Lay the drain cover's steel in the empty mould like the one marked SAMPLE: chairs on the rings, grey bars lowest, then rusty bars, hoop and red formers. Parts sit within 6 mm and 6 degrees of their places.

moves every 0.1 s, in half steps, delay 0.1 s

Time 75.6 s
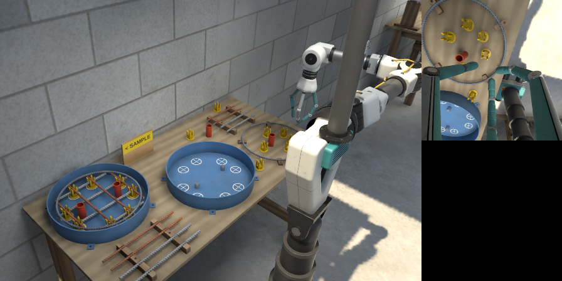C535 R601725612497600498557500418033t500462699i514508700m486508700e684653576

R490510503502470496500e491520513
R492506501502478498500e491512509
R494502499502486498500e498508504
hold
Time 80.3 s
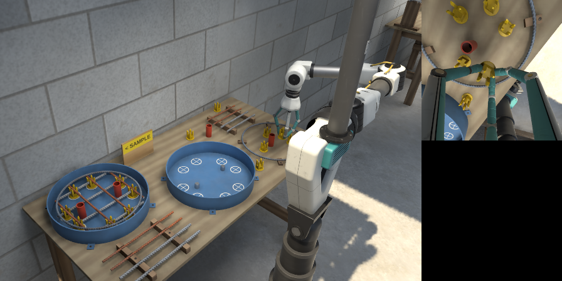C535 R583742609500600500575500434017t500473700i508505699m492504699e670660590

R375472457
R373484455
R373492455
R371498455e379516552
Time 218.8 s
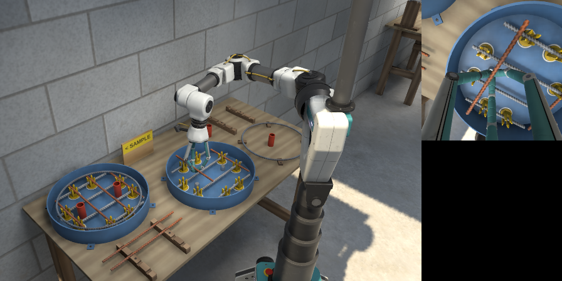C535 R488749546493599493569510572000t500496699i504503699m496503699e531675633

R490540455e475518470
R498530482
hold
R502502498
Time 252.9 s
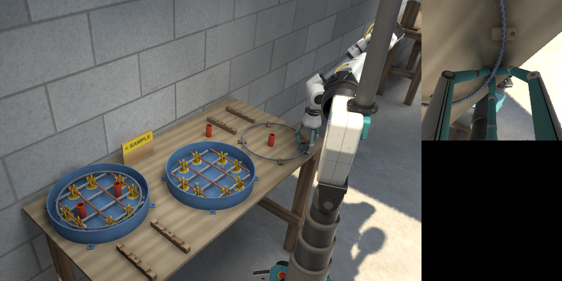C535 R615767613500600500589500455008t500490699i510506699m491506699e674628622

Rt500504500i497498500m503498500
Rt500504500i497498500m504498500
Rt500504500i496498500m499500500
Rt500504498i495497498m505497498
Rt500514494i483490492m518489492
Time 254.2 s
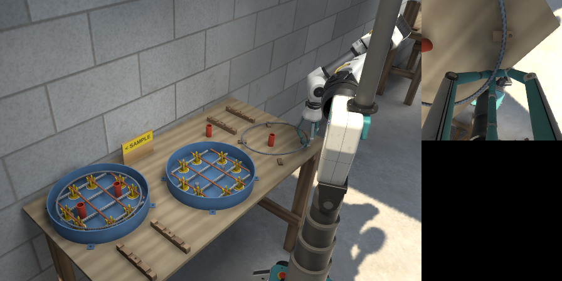C535 R614757613500600500589500455000t500496698i505504698m496503699e677623618

R465382515e526464450
R456382518e521476462
R448384524e512488479
R441388527
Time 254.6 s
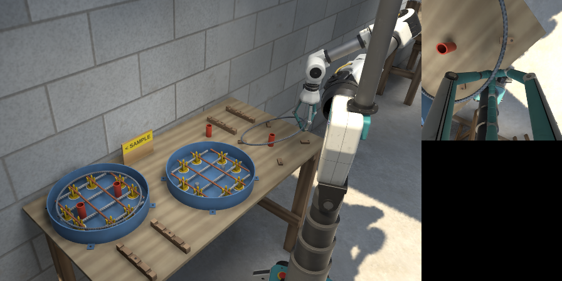C535 R607734617500600500589500455000t500497697i504503698m496503698e682615608

R433394530
R427402534
R420408537
R416414541
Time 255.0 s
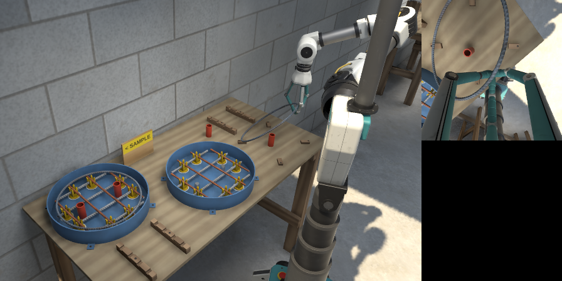C535 R595716623501600500589500455000t500497697i504503698m496503698e678615613

R410422544
R406430546e434530571
R402438548
R397444549
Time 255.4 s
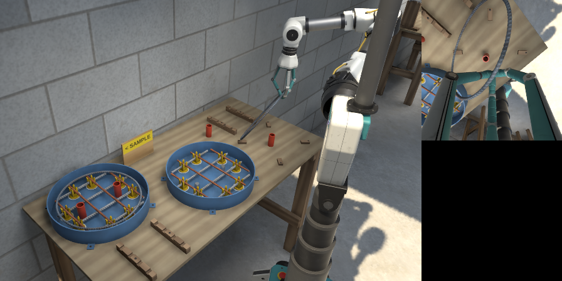C535 R578703632500600500589499455000t500497697i504503698m496503698e666619625

R397454549
R400464548
R410474542
R420480537
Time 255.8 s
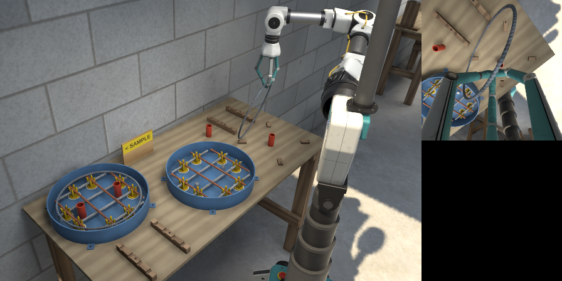C535 R563697640501600499589499455000t500497697i504503698m496503698e653626634

R433486530
R444488525
R454492518
R465492513
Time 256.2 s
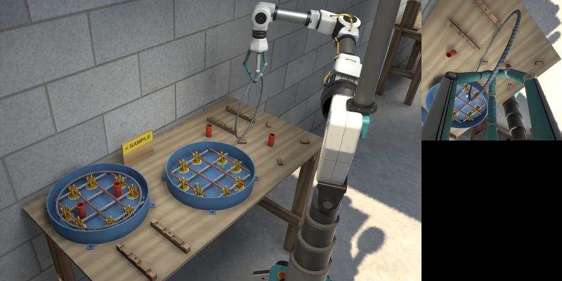C535 R550696646501600499589499454000t500497697i504503698m496503698e638630640

R477496508
hold
hold
hold
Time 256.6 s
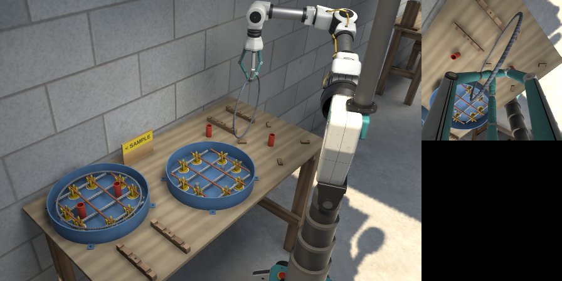C535 R547695647501600500589499455000t500497697i504503698m496503698e635626640

R502496496
hold
R502486496
R502474496
R500450496
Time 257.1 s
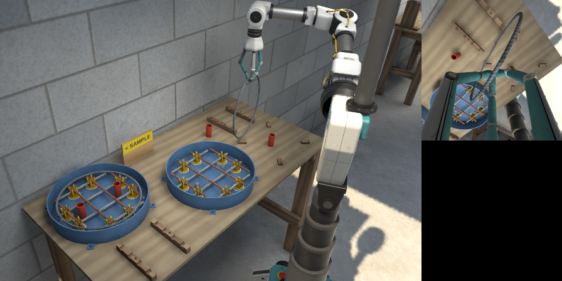C535 R547695647500600500589499455000t500497697i504503698m496503698e636627640

R500428496
R500416496
R503414494
R499426492
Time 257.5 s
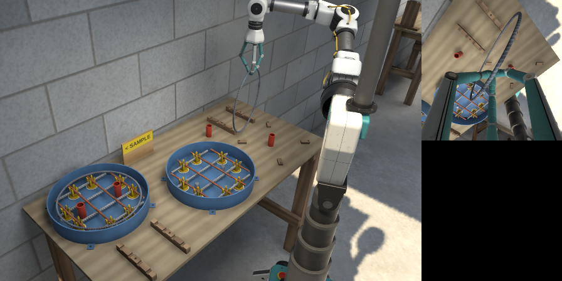C535 R547684647500600500589500455000t500497697i504503698m496503698e635619638

R495444490
R489460483500502500500
R482466476
R475474466502504500500
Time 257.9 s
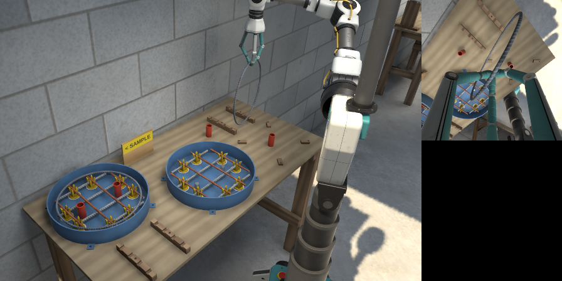C535 R546675646500600500589500454000t500497697i504503698m496503698e634615636

R466484457500504500500
R456492448500506500500
R451496440500506502500
R442496431500508502500
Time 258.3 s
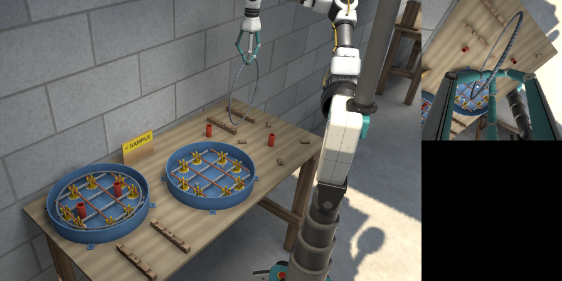C535 R540673640501600500588499452000t500497697i504503698m496503698e628608633

R436494422500508502500e441468485
R427494415500508500500
R422496409500508502500
R420496407500510502500
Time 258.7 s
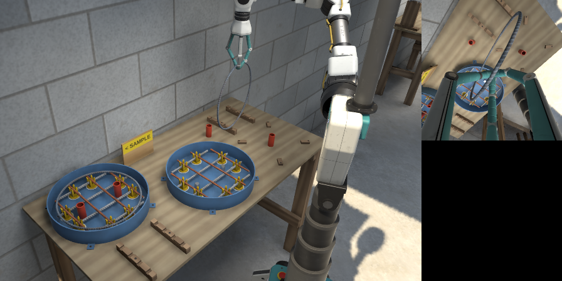C535 R529673627501600500585500448000t500497697i504503698m496503698e618601630

R420494405500510502500
R420494407500510502500e413476466
R418496407500510502500e409500480
R420496409500510502500e408522494
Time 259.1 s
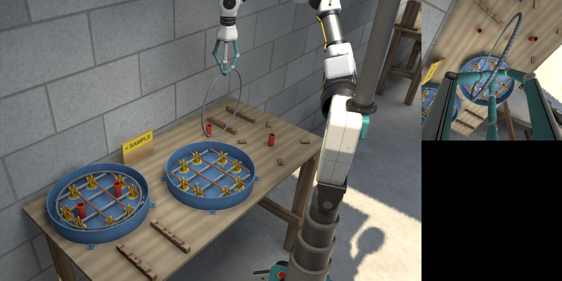C535 R514672611501600501582500443000t500497697i504503698m496503698e603593622

R421496411498510502500e406536500
R423500419498510502500e408538496
R426508427498508502500e413534488
R431518440500508502500e419534485
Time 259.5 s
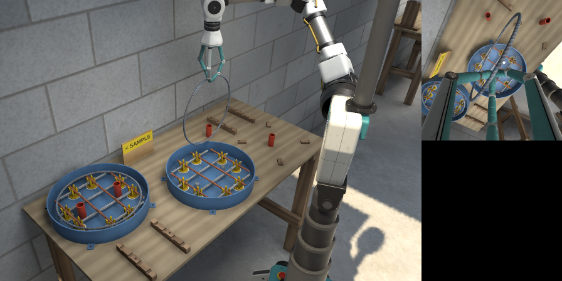C535 R500673596500600500579500438000t500497697i504503698m496503698e586597620

R434524448500506502500e425530482
R439528461500506502500e435526480
R444528473500506502500e441532487
R451524484e446546497
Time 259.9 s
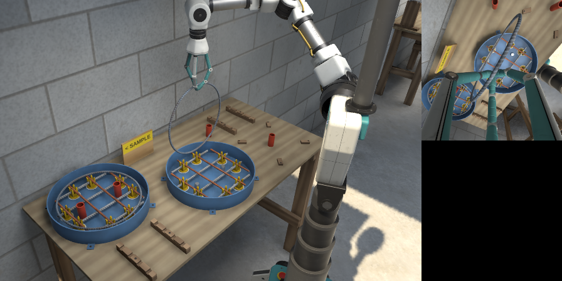C535 R487677587500600500576500435000t500497697i504503698m496503698e572601616

R458518494e453558508
R464512503e461558511
R471508508e467552509
R479506510e477540508
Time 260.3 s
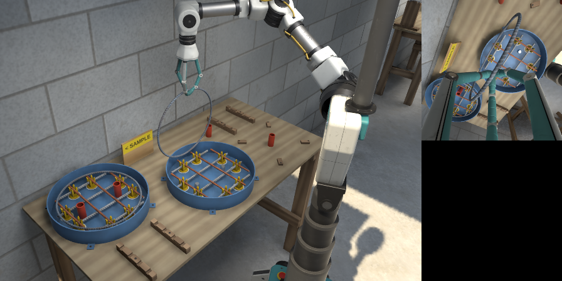C535 R478682586500600500575500433000t500497697i504503698m496503698e562612616

R483506511e482530504
R489504509e488524505
R492504505e488520503
R496504502
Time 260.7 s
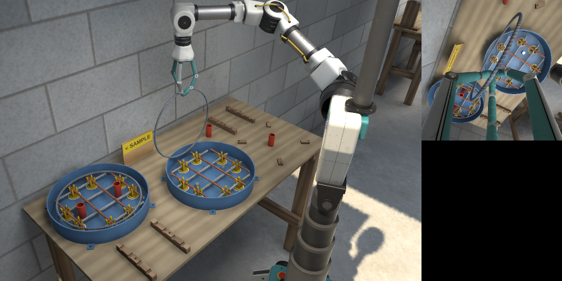C535 R475684588500600500575500433000t500497697i504503698m496503698e560615617

R498504500
R500506498
R502506498
R502504496
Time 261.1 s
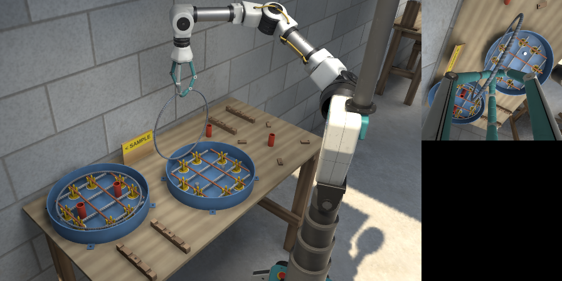C535 R474685588500600500575500433000t500497697i504503698m496503698e559617617

hold
R502496496
hold
hold
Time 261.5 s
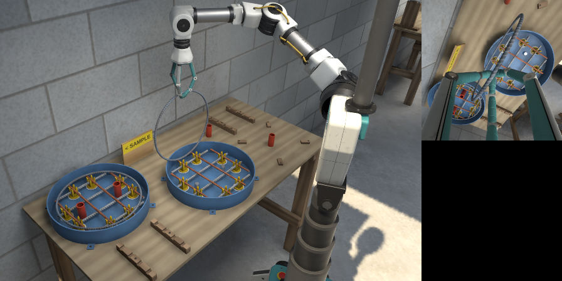C535 R474686588500600500575500433000t500497697i504503698m496503698e559617617

hold
hold
R505496494
R506496495
hold
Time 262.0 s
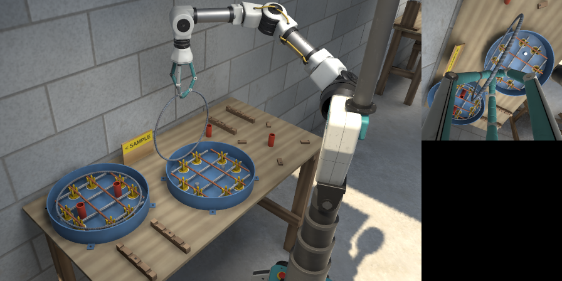C535 R474687588500600500575500433000t500497697i504503698m496503698e559617617

hold
hold
hold
R504494500500502500500 B500500502
R509494507 B500500505
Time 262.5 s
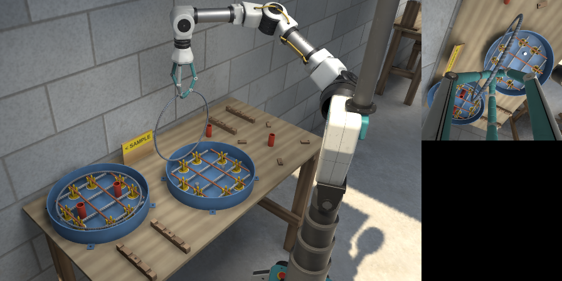C535 R475687588500600500575500433000t500497697i504503698m496503698e559617617

R513496515502504500500 B500500508
R518496522502506500500 B500500512
R524496528500508500500 B500500515
R527496532500508500500 B500500517
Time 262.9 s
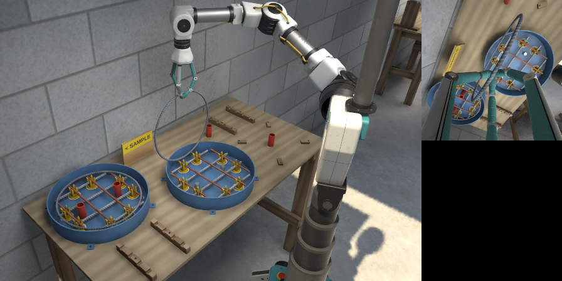C535 R474686588500600500575501433000t500497697i504503698m496503698e558617618

R531496539500510500500 B500500519
R534496543500510500500 B500500521
R536496545500510498500 B500500522
R536496545500510498500 B500500523
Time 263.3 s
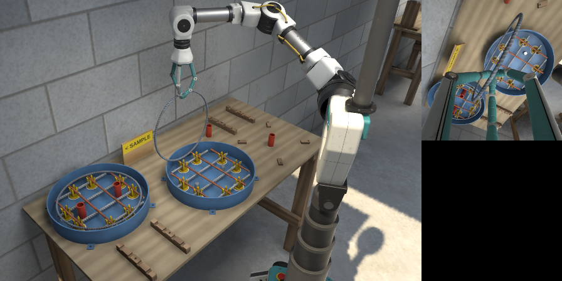C535 R474687588500600500575500433000t500497697i504503698m496503698e558617620

R536496545502510500500 B500500523
R534496545502512500500e537514533 B500500522
R532494543500510500500 B500500520
R531496539500510500500 B500500518
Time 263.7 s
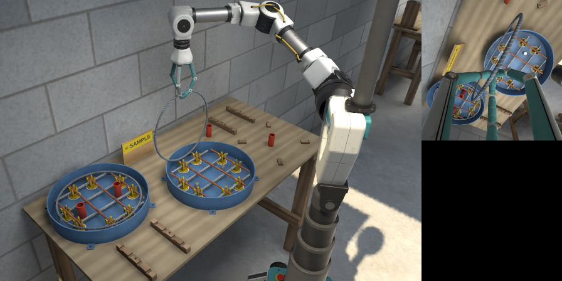C535 R474686588500600501575501434000t500497697i504503698m496503698e557617622

R527496534500508500500 B500500516
R526496528500506500500 B500500514
R520494520500504500500 B500500511
R515496513500504500500 B500500507
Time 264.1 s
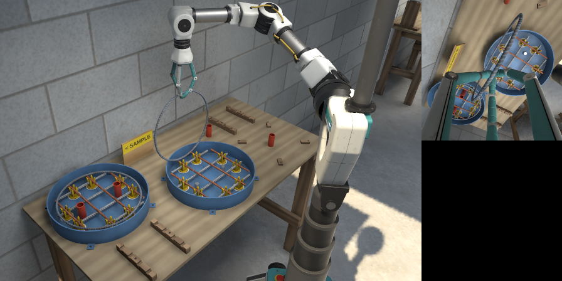C535 R474687588500600500575500433000t500497697i504503698m496503698e556619624

B500500504
hold
R502494498
hold
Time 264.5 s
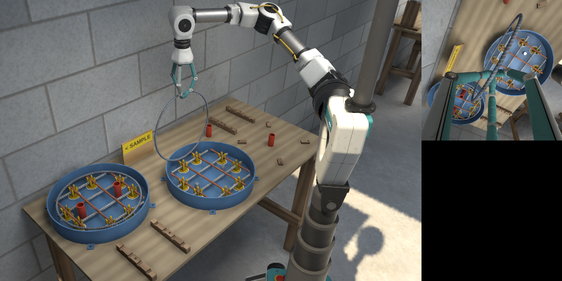C535 R475687588500600500574500433000t500497697i504503698m496503698e556619625

hold
hold
R513496487e506494501
R524498478e514484501
